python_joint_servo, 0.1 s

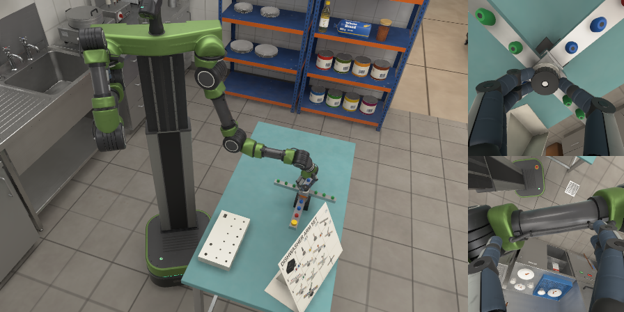R joints -4 81 128 -3 111 2, 253 -200 1658, 0 0 -100, 100 0 0, 126, tips 0 -75 146, 12 74 147, -12 74 147. L joints 61 14 81 -28 -65 -134, 296 699 993, -1 -1 -100, -20 98 -1, 32, tips 0 25 145, 12 -24 146, -12 -24 146. Torso joints 844. Base. Camera 1565 55 2451, -72 14 -68, 16 99 3
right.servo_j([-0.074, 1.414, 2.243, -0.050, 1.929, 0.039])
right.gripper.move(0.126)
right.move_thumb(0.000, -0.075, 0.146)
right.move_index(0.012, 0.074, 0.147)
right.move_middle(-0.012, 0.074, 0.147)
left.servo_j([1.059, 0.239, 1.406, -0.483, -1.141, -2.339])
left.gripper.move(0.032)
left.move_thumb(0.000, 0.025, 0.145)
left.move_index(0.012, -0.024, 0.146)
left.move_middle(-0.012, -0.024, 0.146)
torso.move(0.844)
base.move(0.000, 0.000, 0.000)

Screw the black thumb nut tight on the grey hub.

right.servo_j([-0.072, 1.413, 2.243, -0.050, 1.930, 0.038])
left.servo_j([1.115, 0.192, 1.469, -0.184, -0.980, -2.851])
left.gripper.move(0.018)
left.move_thumb(0.000, 0.021, 0.144)
left.move_index(0.012, -0.021, 0.146)
left.move_middle(-0.012, -0.022, 0.146)
